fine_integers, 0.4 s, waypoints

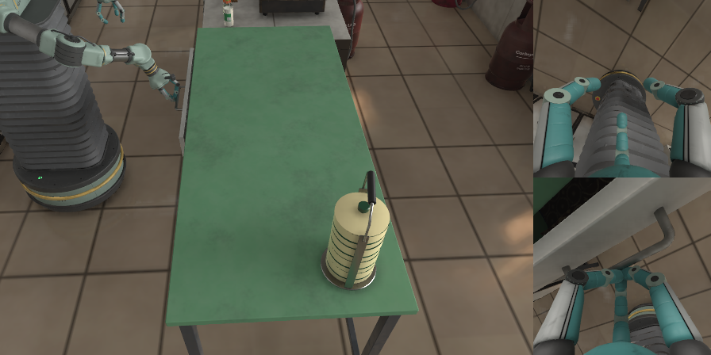R 658 -188 715, 43 0 -90, -79 -49 -37, 0, tips 0 -6 137, 4 1 144, -6 1 144. L 386 184 900, 7 4 -100, 86 -51 4, 70, tips 0 43 147, 37 -22 147, -37 -21 147. Base. Camera 954 -1700 1847, 5 67 -74, 100 -6 1
65812,-18812,71519,-24769,14449,-5588,0,0,-640,13741,426,119,14409,-579,97,14373,38589,18401,89959,27265,15475,1285,6958,0,4283,14680,3706,-2167,14668,-3678,-2150,14651,0,0,0

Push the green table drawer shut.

66280,-18786,71071,-24824,14433,-5528,2345,0,280,13352,-2474,-1480,11815,2378,-1387,11847,38608,18406,89966,27268,15474,1286,6960,0,4293,14677,3681,-2189,14660,-3686,-2166,14646,-4,2,0
